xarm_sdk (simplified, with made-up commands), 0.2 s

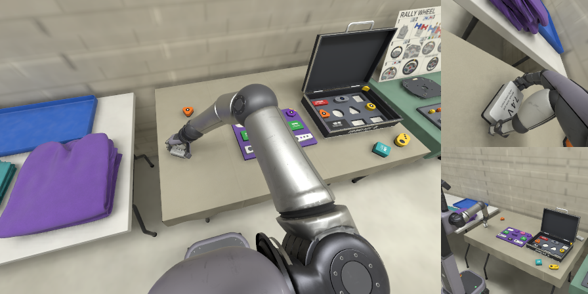R 543 65 23, 0 0 -100, 52 85 0, 71, tips 13 -2 105, 20 81 106, 5 83 105, -9 34 56. Base. Head -14 57. Camera 119 -18 662, 52 -13 -84, -25 -97 0
arm.set_servo_cartesian([543.4, 65.1, 22.8, 179.9, 0.1, 148.4])
arm.set_gripper_position(750)
arm.move_thumb(12.6, -1.6, 104.6)
arm.move_index(20.2, 81.0, 105.6)
arm.move_middle(5.0, 83.1, 105.2)
arm.move_ring(-8.7, 33.6, 55.5)
base.move(0.0, 0.0, 0.0)
head.move(-14.3, 57.3)

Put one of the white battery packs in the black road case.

arm.set_servo_cartesian([543.5, 65.1, 22.9, 179.9, 0.1, 148.4])
arm.set_gripper_position(679)
arm.move_thumb(12.6, 0.1, 104.5)
arm.move_index(20.2, 77.2, 105.5)
arm.move_middle(5.0, 78.2, 105.2)
arm.move_ring(-8.7, 33.6, 55.6)
base.move(0.0, -0.2, 0.0)
